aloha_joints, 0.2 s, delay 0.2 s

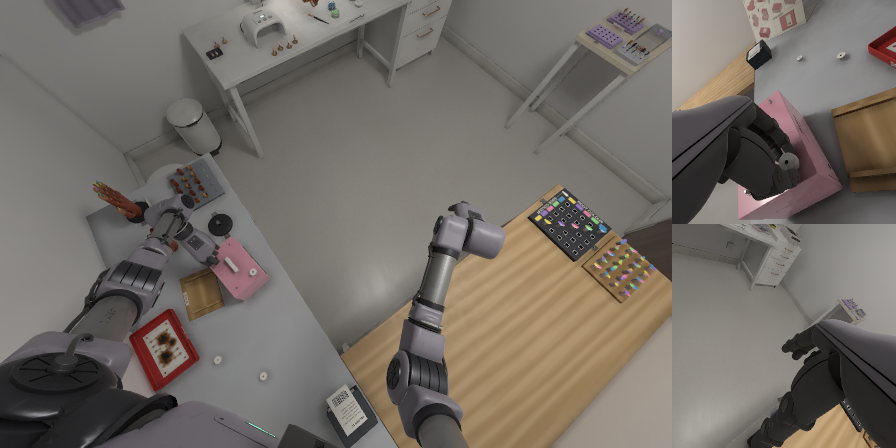R joints 20 -12 81 -13 -64 2, 597 -185 315, 0 0 -100, 100 0 0, 96, tips 15 -12 123, 26 105 124, 5 106 125, -16 106 122, -40 102 103. L joints 12 35 41 62 -91 -147, 256 517 133, 2 -1 -100, 37 93 0, 16, tips 14 -29 124, 22 -60 125, 5 -60 125, -12 -43 56, -28 -40 51. Torso joints 745. Base. Camera 212 21 1052, 34 14 -93, 38 -93 0
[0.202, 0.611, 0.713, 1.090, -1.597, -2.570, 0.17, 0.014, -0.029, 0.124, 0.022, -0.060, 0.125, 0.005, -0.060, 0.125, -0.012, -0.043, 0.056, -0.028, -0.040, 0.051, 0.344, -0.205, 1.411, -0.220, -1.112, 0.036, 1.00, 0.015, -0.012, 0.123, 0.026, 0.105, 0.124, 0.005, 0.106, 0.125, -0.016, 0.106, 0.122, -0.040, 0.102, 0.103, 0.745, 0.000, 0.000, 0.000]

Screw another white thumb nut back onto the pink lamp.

[0.271, 0.526, 0.684, 0.757, -1.695, -2.886, 0.01, 0.015, -0.042, 0.120, 0.021, -0.052, 0.123, 0.005, -0.053, 0.122, -0.012, -0.043, 0.056, -0.028, -0.041, 0.051, 0.345, -0.204, 1.410, -0.218, -1.112, 0.036, 1.00, 0.015, -0.012, 0.123, 0.026, 0.105, 0.124, 0.005, 0.106, 0.125, -0.016, 0.106, 0.122, -0.040, 0.102, 0.103, 0.745, 0.000, 0.000, 0.000]
